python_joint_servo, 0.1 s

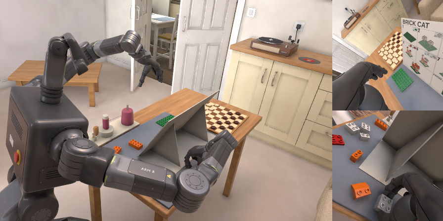R joints 88 46 -74 72 114 -83 -80, 562 -242 33, 0 0 -100, -20 98 0, 31, tips 15 23 124, 24 68 126, 6 70 125, -10 40 66, -21 39 59. L joints 122 32 -74 99 75 -98 64, 558 101 309, 0 0 -100, -100 0 0, 96, tips 15 12 123, 21 -106 124, 4 -106 125, -13 -107 122, -28 -104 102. Torso joints 131. Base. Camera -102 -798 785, 57 66 -49, 79 -61 8
right.servo_j([1.534, 0.809, -1.285, 1.264, 1.990, -1.449, -1.388])
right.gripper.move(0.031)
right.move_thumb(0.015, 0.023, 0.124)
right.move_index(0.024, 0.068, 0.126)
right.move_middle(0.006, 0.070, 0.125)
right.move_ring(-0.010, 0.040, 0.066)
right.move_little(-0.021, 0.039, 0.059)
left.servo_j([2.135, 0.553, -1.295, 1.732, 1.306, -1.708, 1.121])
left.gripper.move(0.096)
left.move_thumb(0.015, 0.012, 0.123)
left.move_index(0.021, -0.106, 0.124)
left.move_middle(0.004, -0.106, 0.125)
left.move_ring(-0.013, -0.107, 0.122)
left.move_little(-0.028, -0.104, 0.102)
torso.move(0.131)
base.move(0.000, 0.000, 0.000)

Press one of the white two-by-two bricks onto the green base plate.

right.gripper.move(0.023)
right.move_thumb(0.015, 0.027, 0.124)
right.move_index(0.024, 0.062, 0.126)
right.move_middle(0.006, 0.065, 0.125)
